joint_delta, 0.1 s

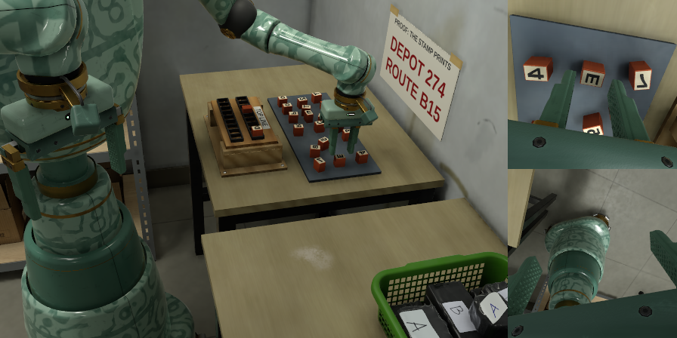R joints 102 46 -99 115 -118 103 -144, 411 -192 355, 0 0 -100, 0 -100 0, 110. L joints 10 37 -1 74 69 -102 -17, 376 493 49, -1 -1 -100, -64 -77 1, 34. Torso joints 430. Base. Camera 906 -446 760, -52 61 -59, 75 66 2

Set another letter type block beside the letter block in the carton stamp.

R500500500500500500500500 L500493496487480527489500
